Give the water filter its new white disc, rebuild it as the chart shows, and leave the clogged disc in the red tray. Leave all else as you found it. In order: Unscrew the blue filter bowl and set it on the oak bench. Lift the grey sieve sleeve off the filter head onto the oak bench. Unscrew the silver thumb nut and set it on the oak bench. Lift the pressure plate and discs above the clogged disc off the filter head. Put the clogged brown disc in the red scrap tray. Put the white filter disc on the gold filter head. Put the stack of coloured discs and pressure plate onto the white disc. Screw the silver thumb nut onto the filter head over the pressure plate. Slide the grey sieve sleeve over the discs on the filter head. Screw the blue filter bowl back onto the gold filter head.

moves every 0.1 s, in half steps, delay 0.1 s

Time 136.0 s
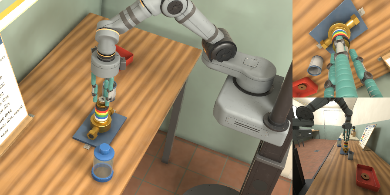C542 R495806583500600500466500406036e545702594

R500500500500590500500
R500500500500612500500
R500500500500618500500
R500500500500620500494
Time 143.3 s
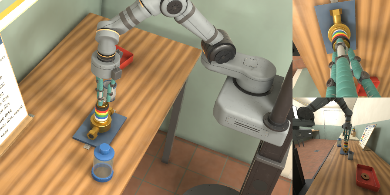C542 R495807583500600500401500490027e544701593

R500500500500620500500
R501500501499620499500
R501500501499620499500
R501500501500620500500
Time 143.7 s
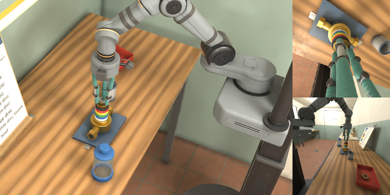C542 R495807583500600500430500571027e544701591

R500500500500620500500
R501500499500622500500
R501500499500620500500
R501500499500620500500
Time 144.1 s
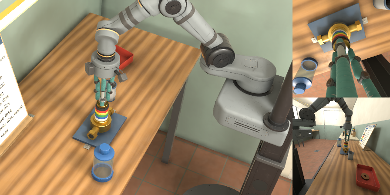C542 R495807583500600500512500599027e544700590

R501500499500618500500
R501500499500620500500
R501500499500622500500
R501500499500620500500
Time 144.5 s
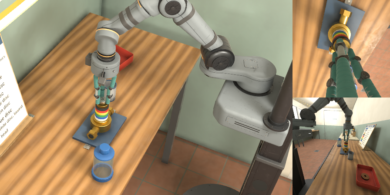C542 R495807584500600500585500552027e544699588

R500500497500618500500
R500500497500618500500
R499500499500620500500
R499500499500620500500
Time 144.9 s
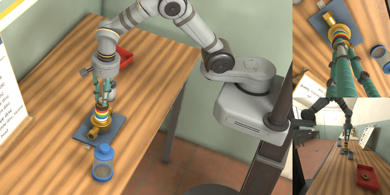C542 R495807584500600500594500467027e544699586

R499500499500620500500
R499500499500622500500
R499500499500612500500
R499500499500570500500
